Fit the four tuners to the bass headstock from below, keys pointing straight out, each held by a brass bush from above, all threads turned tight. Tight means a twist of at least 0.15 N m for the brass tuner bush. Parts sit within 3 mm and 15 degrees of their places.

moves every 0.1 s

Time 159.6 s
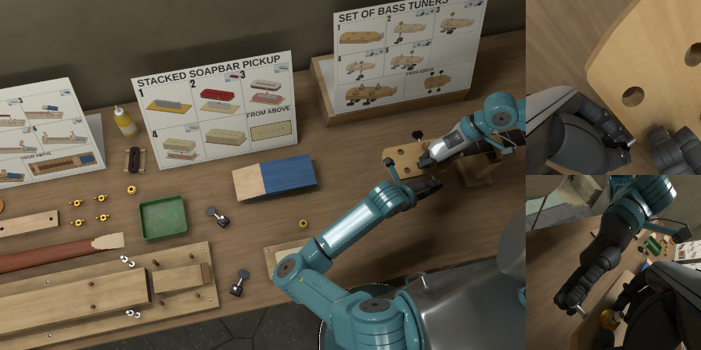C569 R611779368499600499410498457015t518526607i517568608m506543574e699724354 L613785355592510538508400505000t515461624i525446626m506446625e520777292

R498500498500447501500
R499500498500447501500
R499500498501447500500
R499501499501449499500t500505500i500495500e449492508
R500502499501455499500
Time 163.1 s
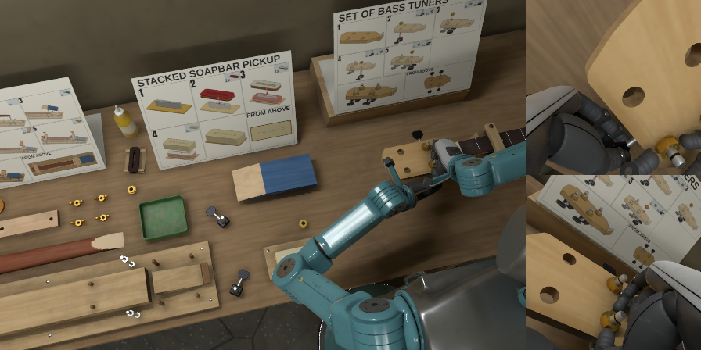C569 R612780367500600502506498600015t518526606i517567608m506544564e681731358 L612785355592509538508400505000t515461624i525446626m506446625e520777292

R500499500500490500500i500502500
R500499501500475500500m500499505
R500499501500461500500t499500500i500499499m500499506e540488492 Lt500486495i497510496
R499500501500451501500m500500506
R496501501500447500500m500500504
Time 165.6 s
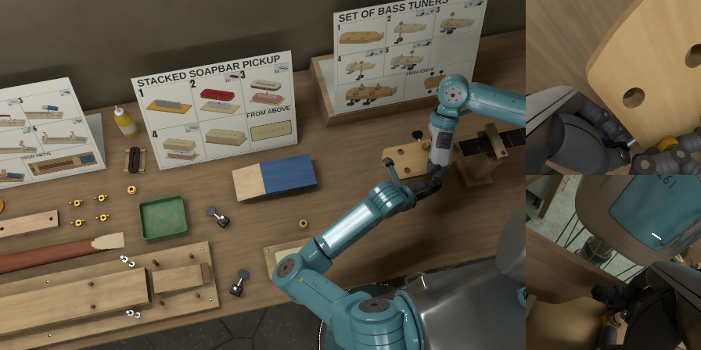C569 R610780366499600498479498402008t518530605i518562608m506544572e671725360 L612785355592509538508400505000t515461624i524446626m506446625e520777292

R501501502500549499500t502514495i503487493m500500497e547501494
R502501502500554499500t502515494i503484492m500500497
R502501501500555500500m500500497
R503502500500555500500m500500497e548492486
R503502500500553500500t503515492i493485490m500500497
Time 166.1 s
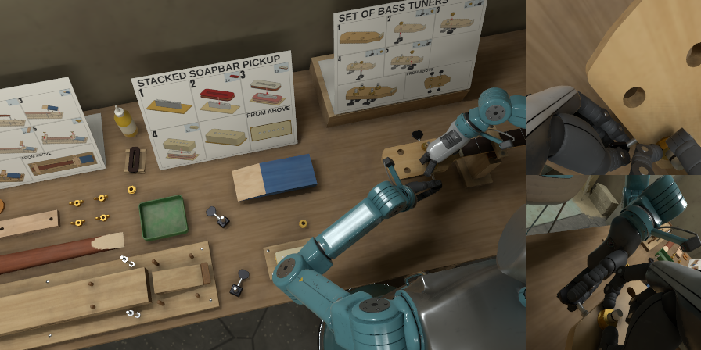C569 R610780368499600500407499462006t515531606i530561608m506544568e696724355 L613785355592510538508400505000t515461624i524446626m506445625e520777292

R502502499500547500500
R502502498500542501500t506515492i491485490m500500497
R502502498500539501500
R502502498500538501500t507514494i493483490m500501497
R501502499500538500500
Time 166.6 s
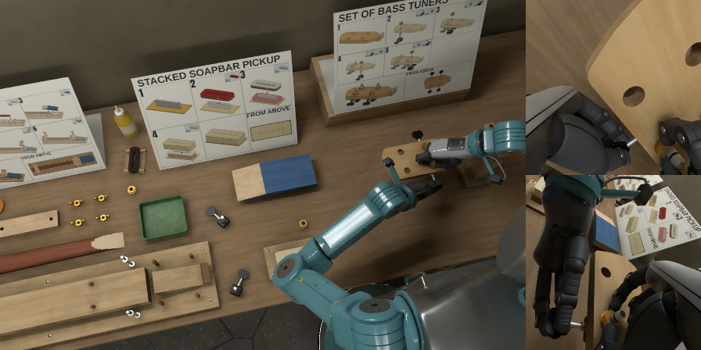C569 R611780367498600501406498535006t518533606i521563609m506544564e705719351 L613785355592509538508400505000t515461624i524446626m506446625e520777292

R501503499499542500500i499482489
R501503499500549500500i502483490
R501502499500553500500
R500502499500555500500
R500502499500551500500
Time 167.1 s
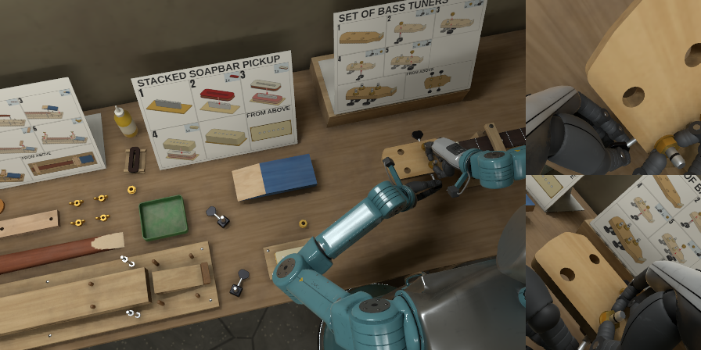C569 R612780367500600501469498595006t521532606i518562609m506545563e694727356 L612785355592509538508400505000t515461624i524446626m506446625e520777292

R500502499501545500500e454513510
R499502499501532500500t501507497i502491496
R499501499500516500500t500500499i500499500
Rt500499500i500501500
R499501500t500498500i499502500
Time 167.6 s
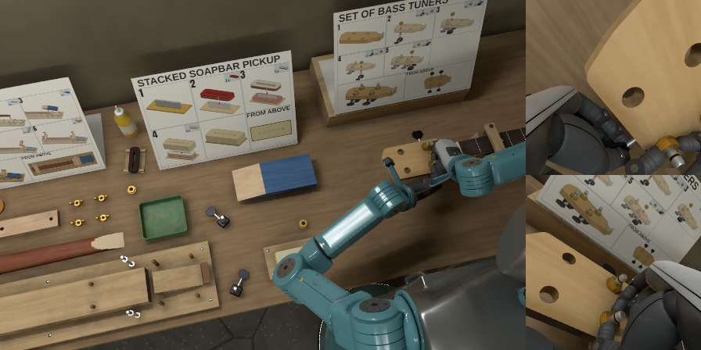C569 R612780367501600502506498600007t521532605i518562608m506545563e681731358 L612785355592510538508400505000t515461624i524446626m506446625e520777292

Rt501497501i500503500
Rt501496501i500504500
R500500500t499494501i499506500m500499504
Rt498493501i499506500m500499507
Rt497493501m500498507
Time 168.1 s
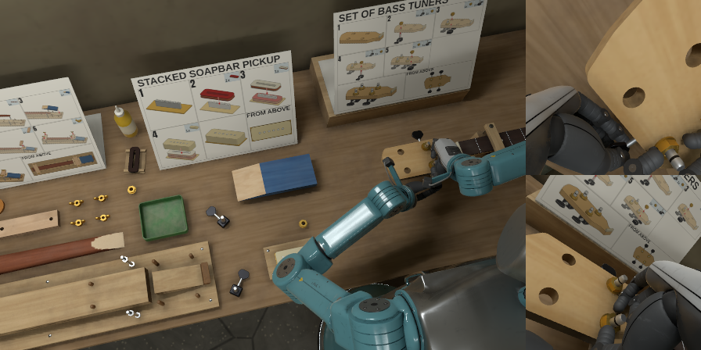C569 R611780367501600502506498600013t519528606i517569608m506543568e681731358 L612785355592510538508400505000t515461624i524446626m506445625e520777292

R500500499500496500500t497493501i500503499m500500506
R500499498500482500500t497493501i500501499m500500505
R501499498500467501500i500499500m500500503e535488494
R501499498500455501500i500499501m500500503
R496500500500447501500t500501500i500499501
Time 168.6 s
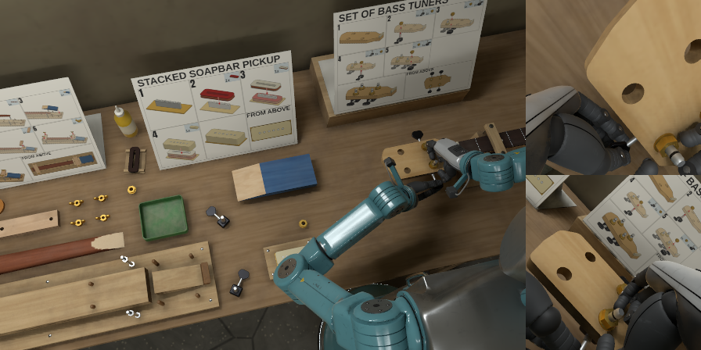C569 R612780367500600502457498590019t516522607i517568608m506543574e693727356 L613785355592509538508400504000t515461624i524446626m506446625e520777292

R496501502500445500500t501504500m500501501e540485485
R499499501499447501500i500499500e530481488
R501499500499454501500t500502499i500497499e517480493
R499499501500460501500t500506498i501493498m500500497
R498499501500462501500t501510497i502490496
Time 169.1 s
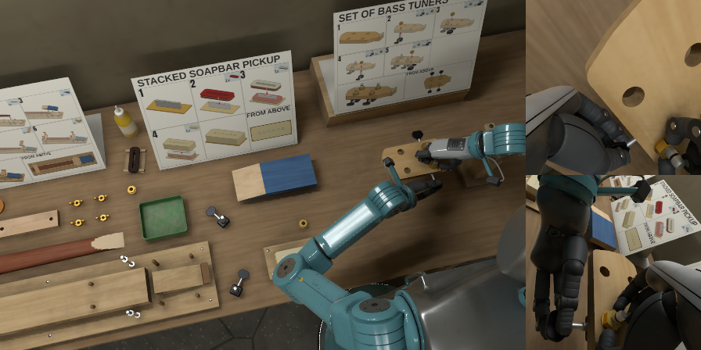C569 R611780367499600500404499527011t517528605i518564606m507544573e705718352 L612785355592509538508400505000t515461624i524446626m506446625e520777292

R499499501500463501500t501500501i500502501m500500501
R499499501500464501500i499506502m500500502
R499499500500460501500t500495501e485523506
R499500499500453500500
R499501499500448500500t500499500
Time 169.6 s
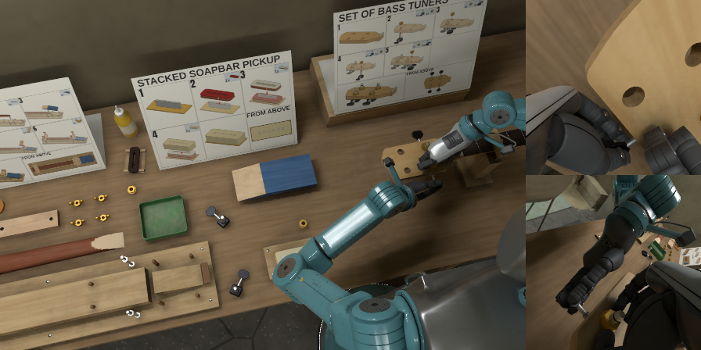C569 R611780367499600499412498453015t518526606i517568608m507544574e698724355 L613785355592510538508400505000t515461624i524446626m506446625e520777292

R498500499500446501500i500499500
R499501498500449500500t500505500i501495500
R499502498500455500500e456499509
R500502499500468499500i501495500
R500501500501485499500t500501500i500495500
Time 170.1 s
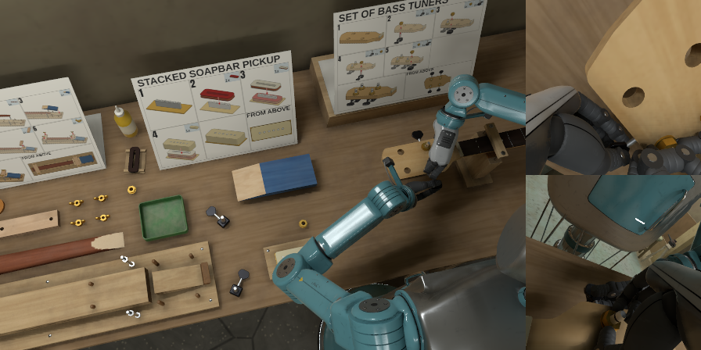C569 R610780367499600497468497405009t518529606i518564608m507544574e677727360 L612785355592509538508400505000t515461624i524446626m506446625e520777292

R500501500501503499500t500499499i500497498
R501501501501517499500t500506497i501493496m500500498
R501501502501530499500t501513494i503488493m500500497
R501501502500543500500t501515494i502487493m500500497e542499491
R501501501500551500500t501516493i502485492m500500497
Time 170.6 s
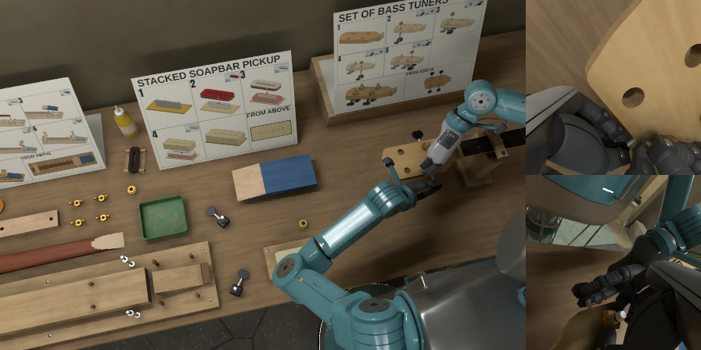C569 R610780367499600499427498432008t517530606i518563608m507544571e687727358 L612785355592509538508400505000t515461624i524446626m506446625e520777292

R502501501500554500500m500500497 Li497511495m500506497
R502501501500552500500t502515493m500500497e539487486
R502502501500547501500i503484492m500500497
R501502500500542501500
R501502499500540501500m500500497e512498494
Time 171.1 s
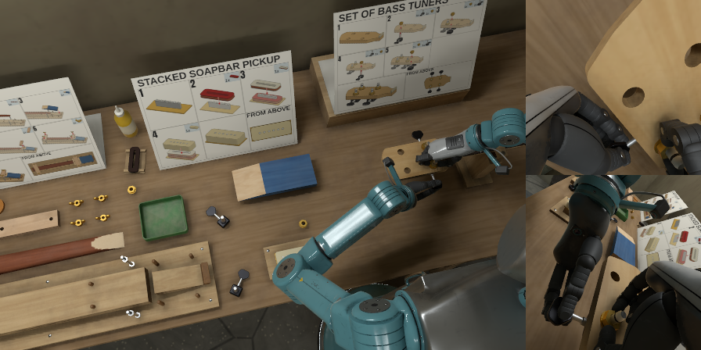C569 R611780367499600501401499512008t518530606i518563608m507544567e704721352 L612785355592509538508400505000t515461624i523446625m506446625e520777292

R501502499500539500500
R501502500500540500500m500500497
R501502500500544500500
R501502500500549500500
R500502500500553500500m500501498
